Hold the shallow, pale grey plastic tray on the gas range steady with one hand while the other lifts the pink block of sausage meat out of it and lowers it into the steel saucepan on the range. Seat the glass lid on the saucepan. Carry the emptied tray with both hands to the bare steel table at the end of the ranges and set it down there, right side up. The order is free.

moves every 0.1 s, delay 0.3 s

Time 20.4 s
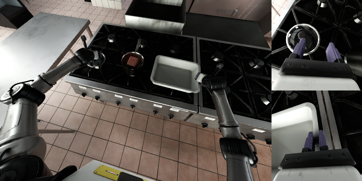C566 R619642347515564575595511472016e614622231 L421629388499560580600501500064e375597286

L491501501
hold
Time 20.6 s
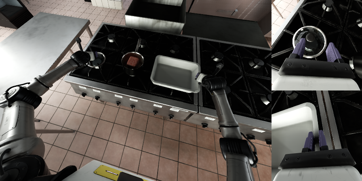C566 R619642347515564575595511472016e615622231 L413631389497556583600500504064e372597282

hold
hold
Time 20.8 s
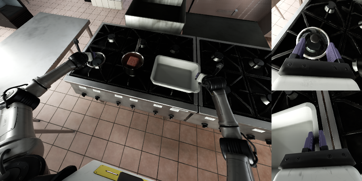C566 R619642347515564575595511472016e614622231 L410632389496554584600500505064e370597281

L500500500
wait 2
L500502505
L499504511e507501507
L499508519e513503512
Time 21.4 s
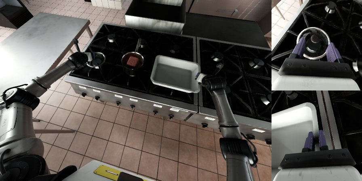C566 R619642347515564575595511472016e614622231 L410631389496554584600500505064e370597281

L498511524500499500500e518506515
L500515524e520508515
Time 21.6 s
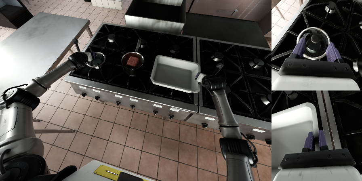C566 R619642347515564575595511472016e614622231 L410632390496554584600500505064e370598281

L500519520
L499521515
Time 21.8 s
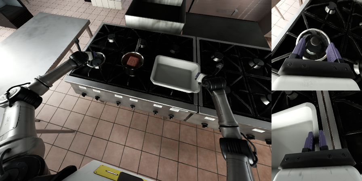C566 R619642347515564575595511472016e614622231 L409633394496554584600500505064e373598283

L499521511501500500486
L499516507
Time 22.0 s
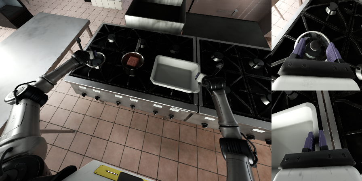C566 R619642348515564575595511472016e614622231 L409637399495555584600500505064e377600287

L500511504500500500500
L499505502
